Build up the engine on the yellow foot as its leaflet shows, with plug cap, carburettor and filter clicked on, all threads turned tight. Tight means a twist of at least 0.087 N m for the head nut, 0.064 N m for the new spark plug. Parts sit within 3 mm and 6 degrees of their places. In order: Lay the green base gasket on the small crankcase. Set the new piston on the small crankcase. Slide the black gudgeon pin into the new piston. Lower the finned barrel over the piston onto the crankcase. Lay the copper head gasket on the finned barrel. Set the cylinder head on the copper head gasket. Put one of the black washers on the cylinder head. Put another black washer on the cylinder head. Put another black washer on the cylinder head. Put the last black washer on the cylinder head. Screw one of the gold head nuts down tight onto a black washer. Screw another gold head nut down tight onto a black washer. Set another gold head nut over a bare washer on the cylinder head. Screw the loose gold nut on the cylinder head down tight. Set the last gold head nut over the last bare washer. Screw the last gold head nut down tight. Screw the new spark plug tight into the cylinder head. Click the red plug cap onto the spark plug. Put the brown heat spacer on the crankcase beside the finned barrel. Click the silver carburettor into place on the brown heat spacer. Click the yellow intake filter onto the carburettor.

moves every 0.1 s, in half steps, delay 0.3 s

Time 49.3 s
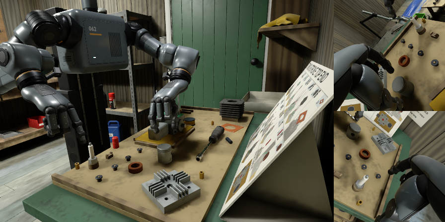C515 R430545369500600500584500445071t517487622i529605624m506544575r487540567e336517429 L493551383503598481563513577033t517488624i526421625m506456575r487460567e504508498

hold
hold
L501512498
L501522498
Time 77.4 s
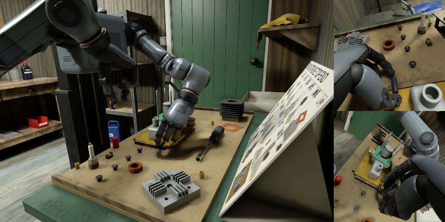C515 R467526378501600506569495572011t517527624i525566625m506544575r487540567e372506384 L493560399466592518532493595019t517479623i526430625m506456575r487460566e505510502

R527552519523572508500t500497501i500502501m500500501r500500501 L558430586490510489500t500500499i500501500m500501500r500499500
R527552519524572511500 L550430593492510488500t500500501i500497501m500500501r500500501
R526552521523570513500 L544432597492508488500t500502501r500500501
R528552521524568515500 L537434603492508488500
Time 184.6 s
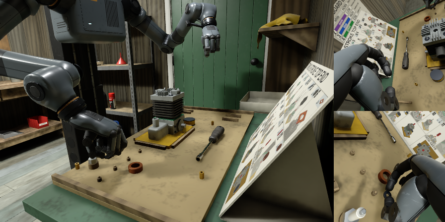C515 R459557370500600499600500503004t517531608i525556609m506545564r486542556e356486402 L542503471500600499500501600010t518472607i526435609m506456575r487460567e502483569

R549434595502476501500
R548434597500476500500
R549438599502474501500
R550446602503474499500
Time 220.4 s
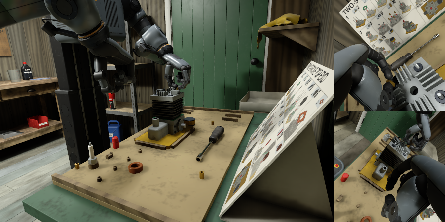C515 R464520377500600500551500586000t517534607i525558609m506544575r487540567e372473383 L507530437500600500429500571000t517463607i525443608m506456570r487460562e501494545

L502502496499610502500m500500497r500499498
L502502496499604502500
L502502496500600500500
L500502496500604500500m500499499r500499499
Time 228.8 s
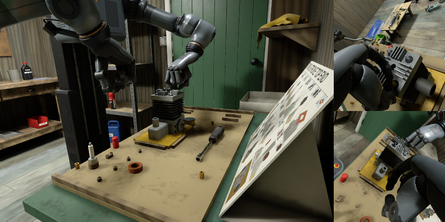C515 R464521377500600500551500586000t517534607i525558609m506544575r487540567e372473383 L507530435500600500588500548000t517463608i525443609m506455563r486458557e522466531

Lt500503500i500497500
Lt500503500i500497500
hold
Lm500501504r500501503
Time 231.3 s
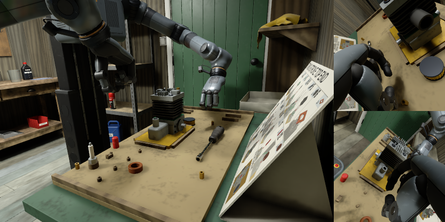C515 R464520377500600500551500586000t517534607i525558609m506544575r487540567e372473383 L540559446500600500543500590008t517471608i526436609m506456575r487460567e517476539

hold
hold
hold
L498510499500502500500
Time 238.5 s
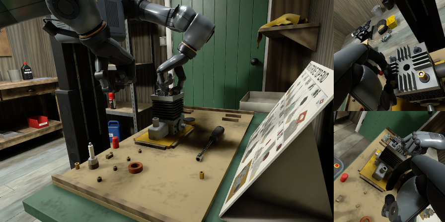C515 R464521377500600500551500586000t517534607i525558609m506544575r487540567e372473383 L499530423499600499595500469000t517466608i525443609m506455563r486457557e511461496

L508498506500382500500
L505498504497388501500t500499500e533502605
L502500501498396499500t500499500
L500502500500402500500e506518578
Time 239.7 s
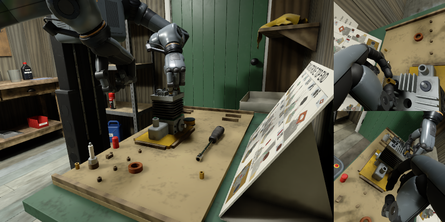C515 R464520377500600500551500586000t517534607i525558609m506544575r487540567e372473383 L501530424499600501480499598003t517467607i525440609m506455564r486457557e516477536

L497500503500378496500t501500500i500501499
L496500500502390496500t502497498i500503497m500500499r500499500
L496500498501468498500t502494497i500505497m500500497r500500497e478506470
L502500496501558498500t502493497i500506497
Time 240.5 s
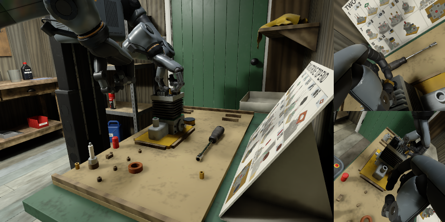C515 R464521377500600500551500586000t517534607i525558609m506544575r487540567e372473383 L500530424500600500417500556000t517465607i525443608m506456571r487460563e500494526

L502498496499614502500m500500497r500500497
L502498496499608502500
L502498496497600501500m500500497r500499498
L502500496499594502500
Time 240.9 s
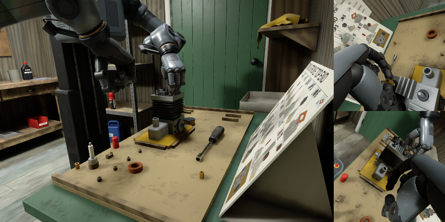C515 R464520377500600500551500586000t517534607i525558609m506544575r487540567e372473383 L500530424501600501480499598000t517464607i525443609m506456568r487460560e511483535

L502500496501592503500
L500498496501594503500m500499498r500499499
L500498496499598502500
L497498497499606502500
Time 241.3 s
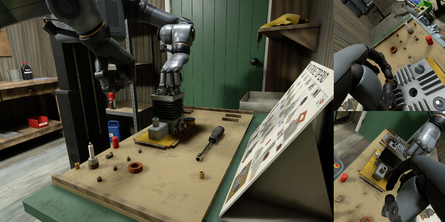C515 R464520377500600500551500586000t517534607i525558609m506544575r487540567e372473383 L500531423501600500557499582000t517464607i525443609m506456565r487459557e522464528

L496498498500614500500t502494498r500499500
L495498498502620501500t501497499i500503498
L494500499503620499500t500500499i500500501r500501500
L496498500503560499500t499501499i500499500r500501500
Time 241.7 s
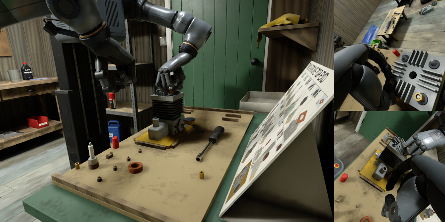C515 R464520377500600500551500586000t517534607i525558609m506544575r487540567e372473383 L500530423501600499596500529000t517464607i525443609m506455563r487458557e520463516

L498498499503464499500t499502499i500498500e518500528
L504500502500402500500t500501500
L508500506500382500500
L506498505499384502500e538504610
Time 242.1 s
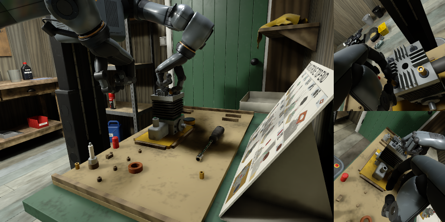C515 R464521376500600500551500586000t517534607i525558609m506544575r487540567e372473383 L499530422500600499596499474000t517466607i525442609m506455563r487458557e512461496

L502498501499392502500t500499500
L500500500500398500500
L500502500500404500500e499528574
L499500502497408501500e483556565
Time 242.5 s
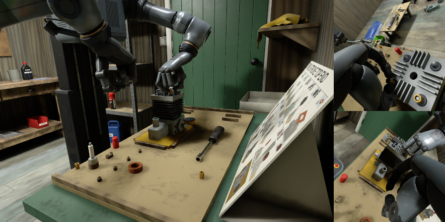C515 R464520377500600500551500586000t517534607i525558609m506544575r487540567e372473383 L500530423501600500584499554002t517467607i525440609m506455563r487458557e521462517

L500498504496406500500t500501500m500501503r500501502
L500498504498400499500i500499500
L499500502498394499500r500500502
L500500500499386497500
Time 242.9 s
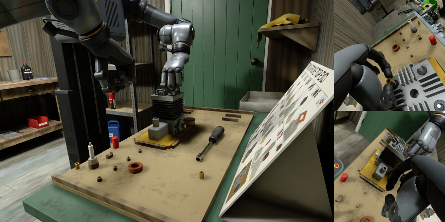C515 R464521377500600500551500586000t517534607i525558609m506544575r487540567e372473383 L500530423500600501521499598001t517466607i525441609m506456564r487459557e520471535

L499500502499380497500t501496501m500500509r500501508
L499500502499378497500
L497500503501378498500t500496500e423554419
L496500500501378498500t501499499i500502499
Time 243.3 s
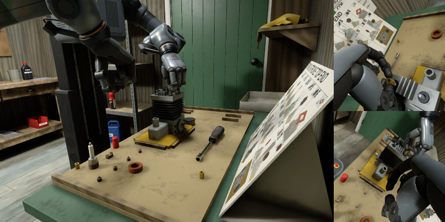C515 R464520377500600500551500586000t517534607i525558609m506544575r487540567e372473383 L500530424499600500453499588002t517467607i525440609m506456566r487459559e511484536

L496500498502416496500t502497498i500504498m500500498r500499498
L499500497502506496500t502494497i499506497m500500497r500500497
L503500497501582498500i500505498m500500497r500500497e560474561
L506500501500614500500m500500497r500500497
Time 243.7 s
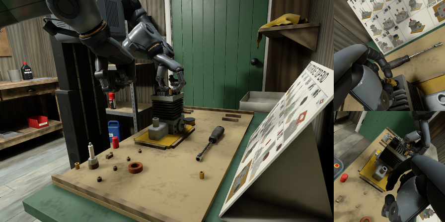C515 R464520377500600500551500586000t517534607i525558609m506544575r487540567e372473383 L500530425499600499402499521000t516465608i525441608m506456575r487460566e495496521

L506500501500620500500t502494497i500505498m500500497r500500497
L505500498500620500500t501494497m500500497r500500497e571430561
L502500495500618500500t501493497i500506497m500500497r500500497
L502498496499612502500m500500497
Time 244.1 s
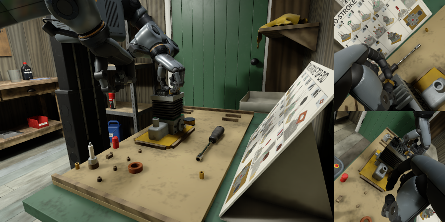C515 R464520377500600500551500586000t517534607i525558609m506544575r487540567e372473383 L500530424500600500429500571000t517464607i525442608m506456570r487460562e502493528

L502498496498606504500m500500497r500499498
L502498496499598502500
L502500496500594500500t501494498m500499498r500499498
L500498496499574502500
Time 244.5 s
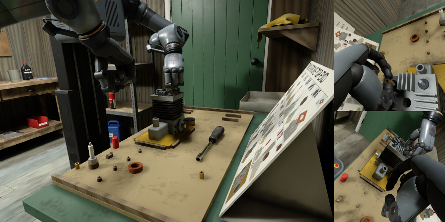C515 R464520377500600500551500586000t517534607i525558609m506544575r487540567e372473383 L500530424501600501507499600000t517464607i525442608m506456566r487460559e516476536

L500498496499540502500
Lm500500499r500499499
hold
hold
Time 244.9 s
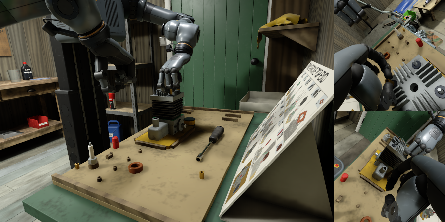C515 R464521377500600500551500586000t517534607i525558609m506544575r487540567e372473383 L500530423501600500563500578000t517464607i525443608m506455564r487458557e523462527

L500500496502540501500
L498498495502582501500
L496498494500604500500
L495498496500614500500
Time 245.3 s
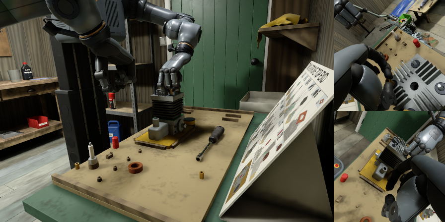C515 R464520377500600500551500586000t517534607i525558609m506544575r487540567e372473383 L500530423501600500571499570000t517464607i525442608m506455563r486458556e522462524

L493498497500620500500t500497499i500503499
L492498498502620501500t499500500i500500501
L495496498502560501500t500501500i500499500
L497496497502466501500t500501500i500498500e517500525
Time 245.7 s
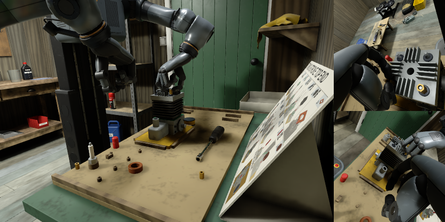C515 R464520377500600500551500586000t517534607i525558609m506544575r487540567e372473383 L500530423501600499600499508000t517464607i525442608m506455563r486458556e518462510

L504498502503402499500
L507500508500382500500
L506498505497386501500e540502611
L501500503499394502500t501500499i500501500e529494595
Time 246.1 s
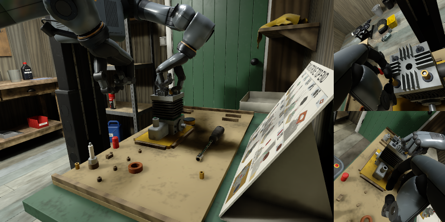C515 R464521376500600500551500586000t517534607i525558609m506544575r487540567e372473383 L499530421501600500600499493001t517465608i525441608m506455563r486458556e514461499

L500500500500400500500t500500499
L500502500500404500500e500528577
L499500502497408501500
L499500506497404501500e471570553
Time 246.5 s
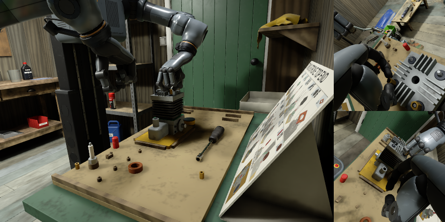C515 R464520377500600500551500586000t517534607i525558609m506544575r487540567e372473383 L500530423501600501566498575001t517465607i525441609m506455563r486458556e523461525

L498500505498400499500
L497500503498394499500
L497500501499386497500
L499500502499382497500t500497501i500499500m500501512r500502511
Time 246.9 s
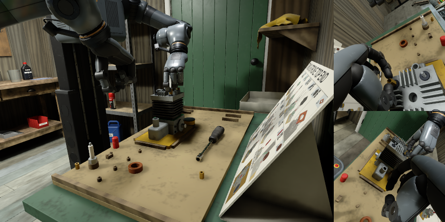C515 R464521377500600500551500586000t517534607i525558609m506544575r487540567e372473383 L501530423499600501512499599001t517466607i525441609m506455563r486458556e520470534

L499502502499380497500t500496501
L498502504501378498500t501499499i500502499m500500508r500501508e425554419
L497502503502378496500t502496498i500505498m500499499r500500499
L496500498502416496500t502494497i499507497m500500497
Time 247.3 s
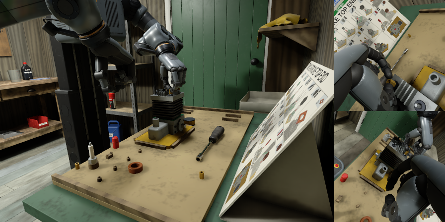C515 R464520377500600500551500586000t517534607i525558609m506544575r487540567e372473383 L500530424499600499426499568000t516465608i525440609m506457573r487460565e503492530

L497500497502506496500t502494497m500500497r500500497
L502500496501584498500t502494497i500506497m500500497r500500497e560472561
L504500500500614500500m500500497r500500497
L504500500500620500500m500500497r500500497
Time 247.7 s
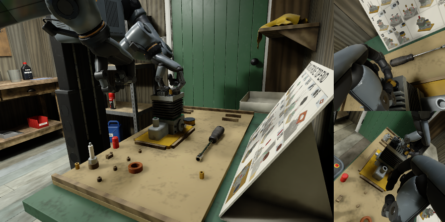C515 R464521377500600500551500586000t517534607i525558609m506544575r487540567e372473383 L500530424499600499402500518000t516464607i525443608m506456572r487460564e493497518

L502502496500620500500m500500497r500500497e570430558
L501500494500618500500
L500500496499612502500m500500497r500499498
L500500496499604502500
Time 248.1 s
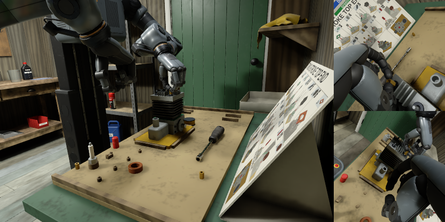C515 R464520377500600500551500586000t517534607i525558609m506544575r487540567e372473383 L500530424500600500447500585000t517464606i525443608m506456568r487460560e506489532

L502500496501600503500
L502500496502594501500m500499498r500499499e526436448
L500500496500592500500
L497500497499598502500
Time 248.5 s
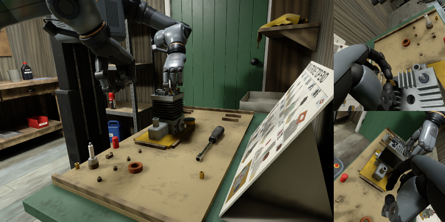C515 R464520377500600500551500586000t517534607i525558609m506544575r487540567e372473383 L500530423500600500534500594000t517464606i525443608m506456565r487459558e522466533

L497500497501602503500
L495500498502608501500
L494500499500616500500t501495499i500505498
L494500499502620501500t500499499i500502499
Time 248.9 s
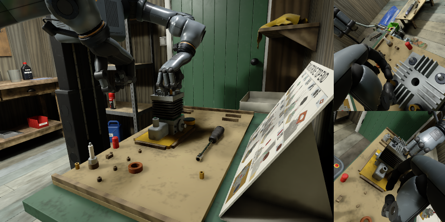C515 R464520377500600500551500586000t517534607i525558609m506544575r487540567e372473383 L500530423501600500587500550000t517464606i525443608m506455563r487458557e521462518

L493500501502606501500t500501500i500499500
L496498500502524501500t500502500e488490473
L501498498503434499500i500499500
L507498503503390499500i500499500
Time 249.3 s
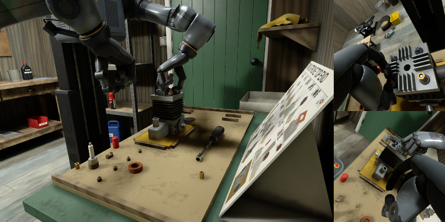C515 R464521377500600500551500586000t517534607i525558609m506544575r487540567e372473383 L499530423500600499596500470000t517465607i525443608m506455563r487458557e512461497

L506498505499382502500e545510613
L505500504497388501500e537500607
L501500503500396500500
L500502500500400500500e511510582
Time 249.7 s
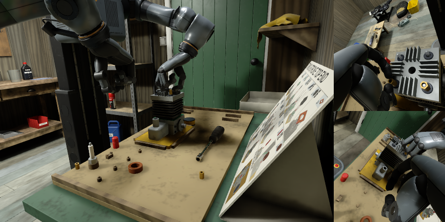C515 R464521377500600500551500586000t517534607i525558609m506544575r487540567e372473383 L500530422501600501597499523001t517466607i525441608m506455563r487458557e517462507

L500502500497404501500e494538570
L498500504497408501500
L498498505497404501500m500500501r500500501
L498500504498398499500
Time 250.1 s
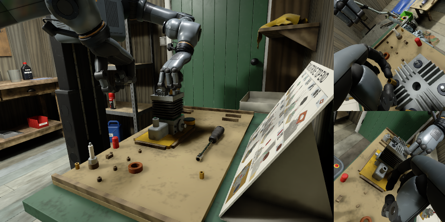C515 R464521376500600500551500586000t517534607i525558609m506544575r487540567e372473383 L500530423501600501547499588001t517466607i525441608m506455563r487458557e522464530

L497500501498390499500
L499500502499382497500t500500501i500499501m500501506r500502505
L499500502499378497500t500496501m500501511r500502509
L499502502501378498500
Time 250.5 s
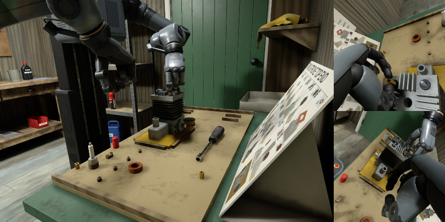C515 R464520377500600500551500586000t517534607i525558609m506544575r487540567e372473383 L500530424499600500475499597002t517466607i525441608m506455564r487458558e514480536

L497502503501378498500t501500500i500501500
L496500500502382496500t502498498i500503498m500499500r500499500e422536407
L496500498502450496500t502495497i500506497m500500497r500500497
L502500496501544498500t501493497i499506497
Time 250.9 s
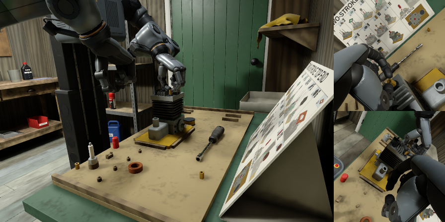C515 R464520377500600500551500586000t517534607i525558609m506544575r487540567e372473383 L500530424498600499414499551000t516465608i525440609m506456574r487460566e502492528

L506502501500602500500m500500497r500500497e569466576
L505500502500618500500m500500497r500500497
L506500501500618500500m500500497r500500497e571438570
L503502497500618500500t501494497i500506497m500500497r500500497
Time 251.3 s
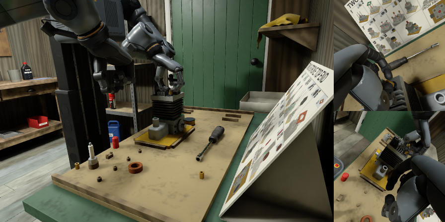C515 R464521376500600500551500586000t517534607i525558609m506544575r487540567e372473383 L500530423500600500410500543000t517464607i525443608m506456572r487460564e496496521

L502502495500614500500m500500497r500500497
L502500495499608502500m500500497
L504500495499602502500t501493498m500500497r500499498
L504500495501594503500
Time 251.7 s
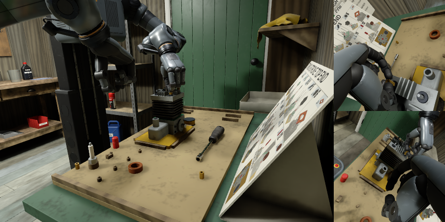C515 R464520377500600500551500586000t517534607i525558609m506544575r487540567e372473383 L500530424501600500475500597000t517464607i525443608m506456568r487460560e512483535

L502500495502590501500m500499498r500499499
L502502495500592500500
L500500496499596502500r500499499
L498500495501602503500
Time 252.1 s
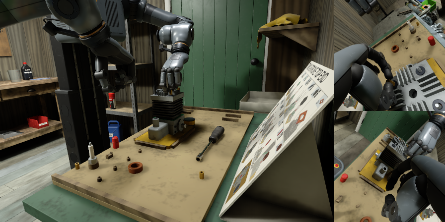C515 R464520377500600500551500586000t517534607i525558609m506544575r487540567e372473383 L500530423501600501554499584000t517464607i525443608m506455564r487459558e523462529

L496500494501612503500
L494500495502618501500t501497498i500504498
L493500497502620501500t500499500i500501500
L492500498502604501500t500501500i500499500
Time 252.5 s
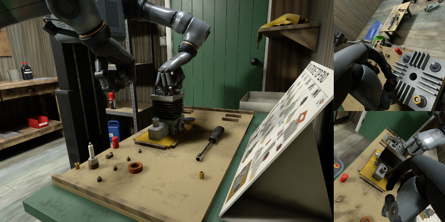C515 R464520377500600500551500586000t517534607i525558609m506544575r487540567e372473383 L500530423501600499594499535000t517463607i525442608m506455564r486458557e521462517

L494500499502558501500t499502500i500498500e468486446
Lt500501500
hold
hold
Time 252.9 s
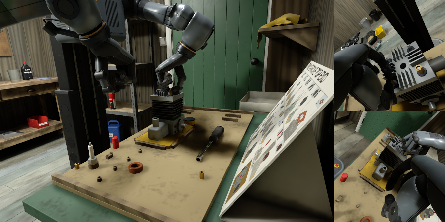C515 R464521377500600500551500586000t517534607i525558609m506544575r487540567e372473383 L499530423500600499592500460000t518465607i525442609m506455564r486458557e511460495

hold
L499500497501452498500
L501498498501402498500
L505498502500380500500e557512612
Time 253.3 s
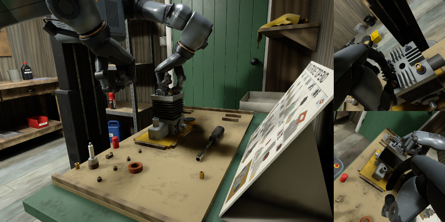C515 R464520377500600500551500586000t517534607i525558609m506544575r487540567e372473383 L499530423500600500590500457002t517466607i525440608m506455564r486458557e510459493

L506498505499380502500t500499499
L505500504497388501500
L502500501497394501500
L500500500497402501500e513506578
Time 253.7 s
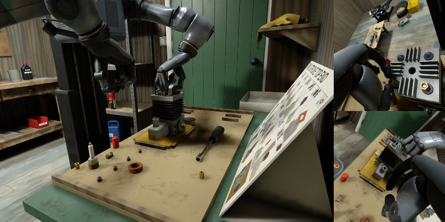C515 R464520377500600500551500586000t517534607i525558609m506544575r487540567e372473383 L500530423501600501594499533002t517466607i525440608m506455564r486458557e520461513

L499500502497406501500e497530569
L500500504497406501500t500501501m500500501r500501501
L500498504498404499500e468572547
L498498504498398499500
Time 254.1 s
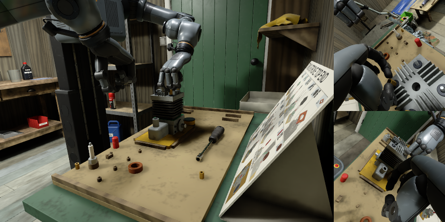C515 R464521377500600500551500586000t517534607i525558609m506544575r487540567e372473383 L500530423500600501547499588001t517465606i525440608m506455564r486458557e522464530

L497500503498390499500
L499500502499384497500t500499500m500501506r500501505
L499500502499380497500t500495500i500504500m500501510r500501509e434574452
L499502502499380497500m500501509
